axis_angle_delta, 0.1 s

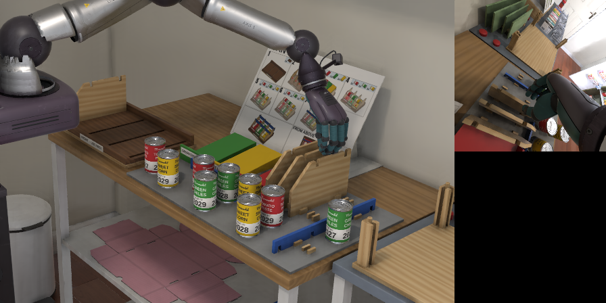R 605 -420 985, -1 12 -99, 4 -99 -12, 20, tips 15 29 124, 21 64 125, 4 64 125, -13 65 122, -28 67 109. Base. Camera -618 -1531 1662, 59 71 -39, 78 -63 4

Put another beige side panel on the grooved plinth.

position: 0.0 0.1 -1.7; gripper: 2.0; thumb: -0.1 -0.1 0.0; index: 0.0 0.0 0.0; middle: 0.0 0.0 0.0; ring: 0.0 -0.1 -0.1; little: 0.0 0.0 0.0
base: 0.0 0.0 0.0
